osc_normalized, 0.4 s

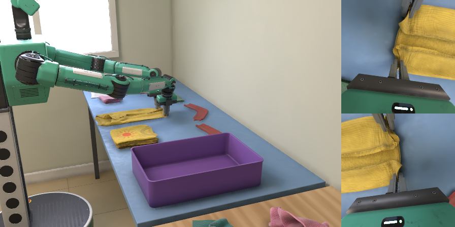R 769 -3 16, -2 18 -98, 100 7 0, 5. L 758 126 17, 1 -17 -98, -100 -8 0, 6. Base. Camera 166 -1900 740, 30 89 -34, 95 -32 -2

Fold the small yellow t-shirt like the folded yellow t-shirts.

[-0.017, 0.002, 0.000, 0.000, 0.000, 0.000, 0.88, -0.022, 0.001, 0.001, 0.000, 0.000, 0.000, 0.87, 0.000, 0.000, 0.000]
